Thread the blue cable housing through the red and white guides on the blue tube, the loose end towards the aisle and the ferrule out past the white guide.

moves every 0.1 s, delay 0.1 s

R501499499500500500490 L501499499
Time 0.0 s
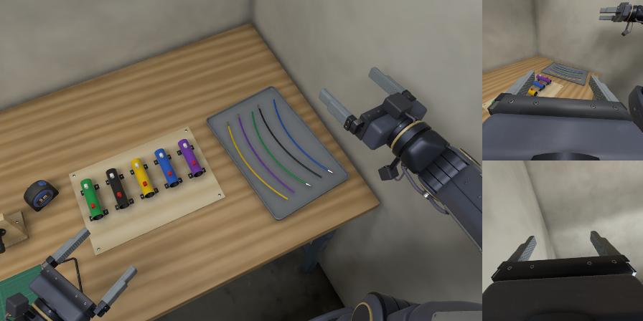C561 R548644372446507584416485447110e579594259 L442684307559507581581498441110e426614222

R500505501498499500500
R498514505494498499481
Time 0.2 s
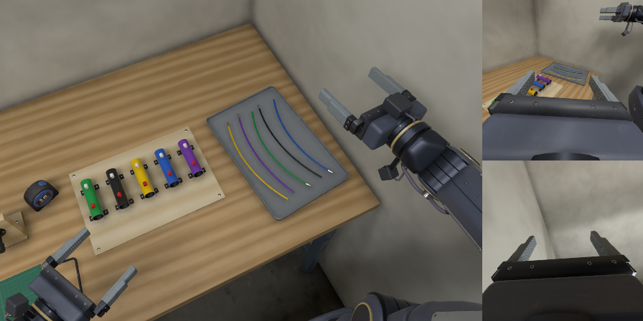C561 R548644372446508584416485447110e579594259 L442684307559507581581498441110e426614222

R495530512487497497500
R492546518480495495478
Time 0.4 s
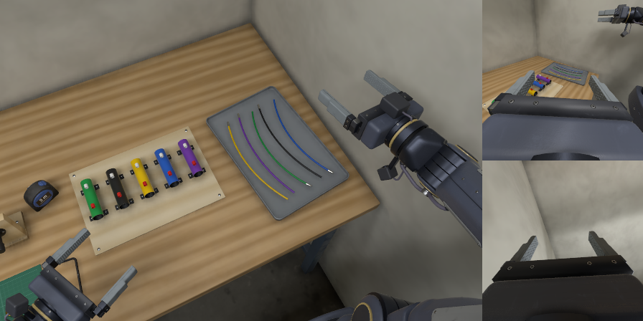C561 R548648373445513582417483447096e580594261 L442683307559507581581498441110e426614222

R490559523474494493500
R490562524473494491491
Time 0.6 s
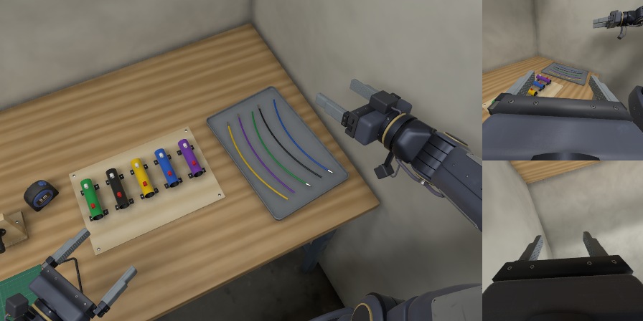C561 R545659378442529576419478446081e582594269 L442683307559507581581498441110e426614222

R491561522475495488500
R492557519477496487500
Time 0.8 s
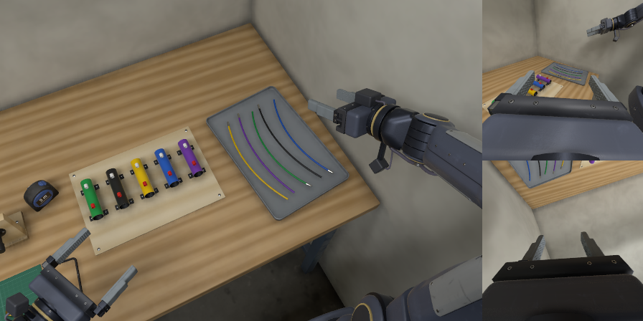C561 R543672383442547566419473448072e584595281 L442684308559507581581498441110e426614222

R493556518477496485490
R494556518478496484500e487517555
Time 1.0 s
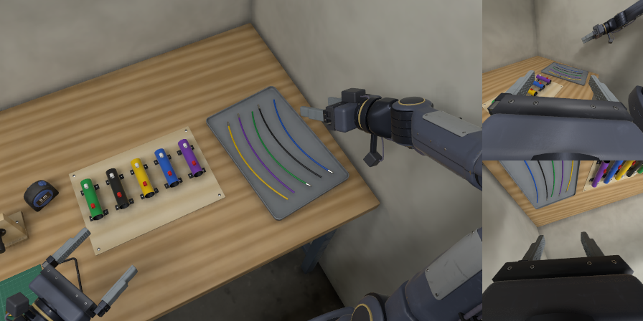C561 R541684388445562555418472450065e586598292 L442683307559507581581498441110e426614222

R495556517479496482491
R495555516480495479500
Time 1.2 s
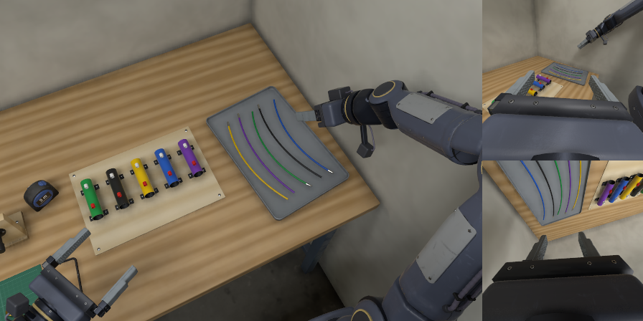C561 R540697392451576542417474451055e584602304 L442683307559507581581498441110e426614221

R498555516480495477490
R499554516481495476500
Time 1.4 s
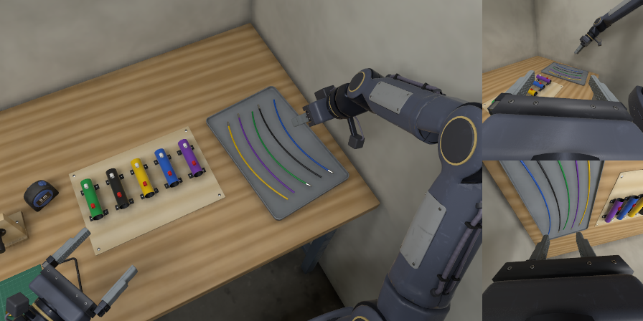C561 R539708396463588529415480451046e576606315 L442683307559507581581498441110e426614221

R499549514484496476491
R499540511487496480500
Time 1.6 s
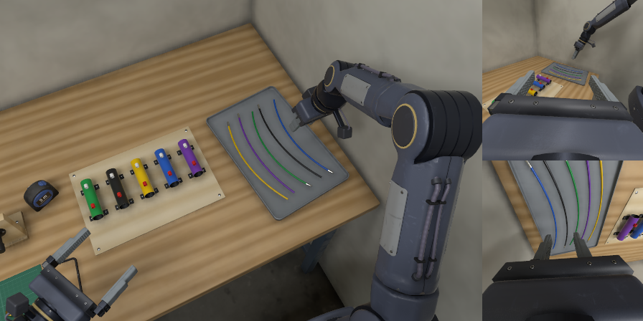C561 R539720399478596515414488450036e566613327 L442684308559507581581498441110e426614221

R499531508490497484490
R501520506493498489500
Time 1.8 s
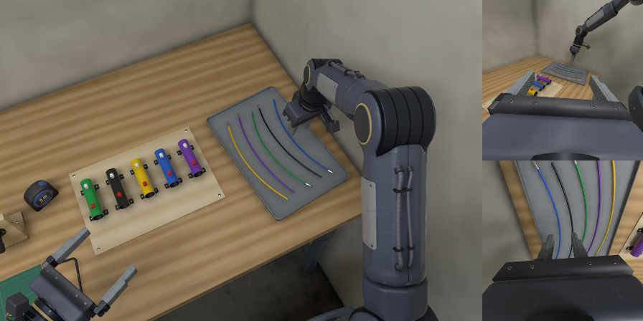C561 R538728402491599506415495448027e556621334 L442684307559507581581498441110e426613221

R500512503496499493500
hold
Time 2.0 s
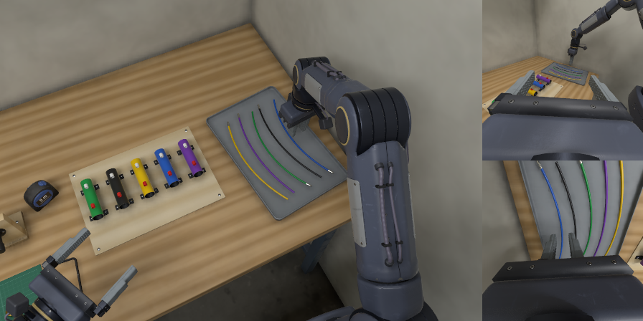C561 R538731403498600501415499447024e550627338 L442683307559507581581498441110e426613221

hold
R501499499
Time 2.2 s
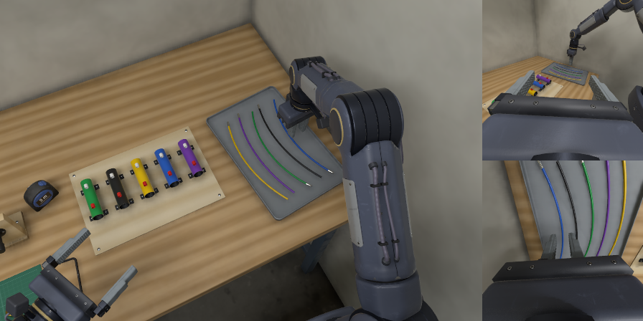C561 R538732403500600500415500447024e548629339 L442683307559507581581498441110e426613221

hold
hold
hold
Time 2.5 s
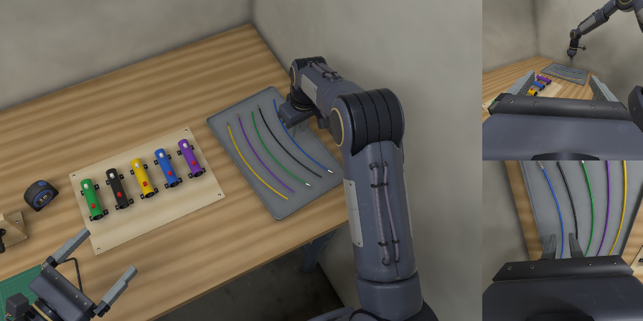C561 R538732403500600500415500447024e549629339 L442683307559507581581498441110e426613221

R501499499
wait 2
R500500499
R500504500
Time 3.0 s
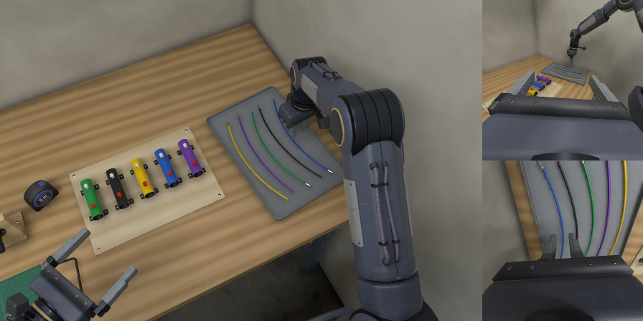C561 R538732403500600500415500447024e549629339 L442683307559507581581498441110e426613221

R499509501
R499515502
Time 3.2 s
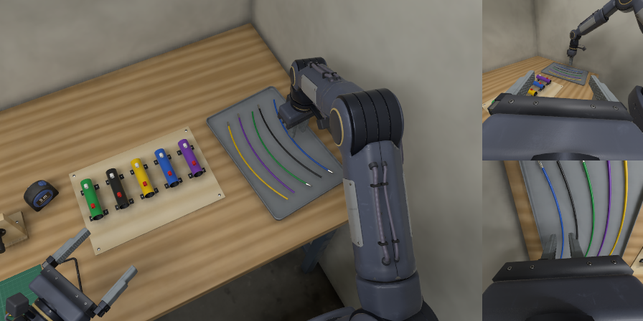C561 R538734403500600500415500447024e549629339 L442683307559507581581498441110e426613221

R498519502
R499521502
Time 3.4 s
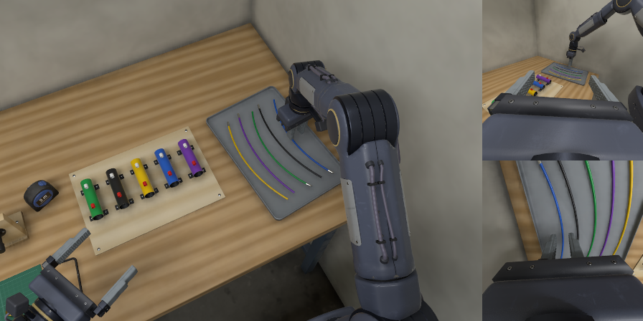C561 R538737404500600500415500447024e548631340 L442683307559507581581498441110e426613221

R499519501500500500500
R500515500
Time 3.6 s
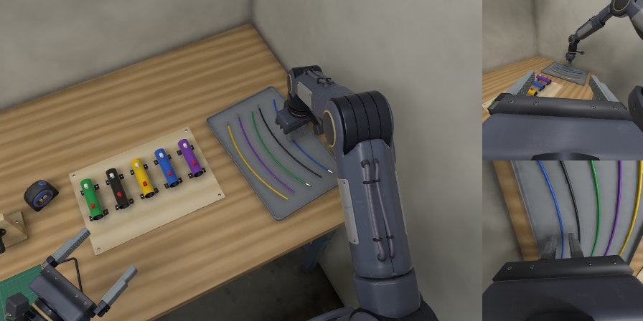C561 R538742404500600500415500447024e547634342 L442683307559507581581498441110e426613221

R500512499
R500508499
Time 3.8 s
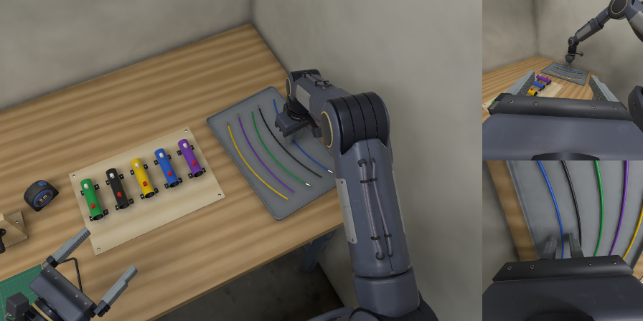C561 R537745404500600500415500447024e547637343 L442683307559507581581498441110e426613221

R500504500
R500501500
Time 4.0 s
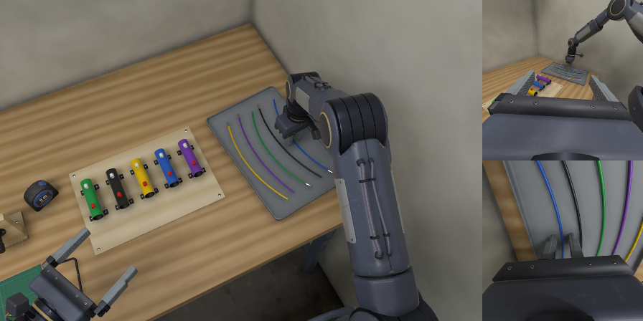C561 R537746404500600500415500447024e546638344 L442683307559507581581498441110e426613221

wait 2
R500500500500500500492
R500499500500500500476
